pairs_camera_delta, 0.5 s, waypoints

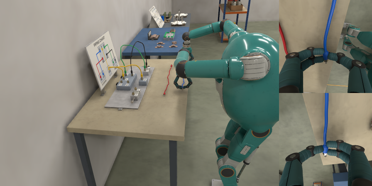R 402 -269 1958, 12 77 63, -96 -9 28, 5, tips 0 -12 129, 12 10 130, -12 11 131. L 291 -29 1540, 2 95 31, 98 4 -19, 6, tips 0 13 129, 12 -11 129, -12 -10 131. Base. Camera 1604, -8 -88 -48

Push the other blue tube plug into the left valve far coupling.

R: position x=-44 y=-10 z=-93 rotation rx=-8.8 ry=+18.5 rz=+17.7 grip=-5 thumb thumb_x=+0 thumb_y=+16 thumb_z=-10 index index_x=+0 index_y=-13 index_z=-7 middle middle_x=+0 middle_y=-15 middle_z=-8 | L: position x=-24 y=-31 z=-42 rotation rx=+13.9 ry=-12.2 rz=-6.9 grip=-6 thumb thumb_x=+0 thumb_y=-15 thumb_z=-10 index index_x=+0 index_y=+12 index_z=-6 middle middle_x=+0 middle_y=+15 middle_z=-8 | base forward=+0 left=+0 turn_left=+0.0
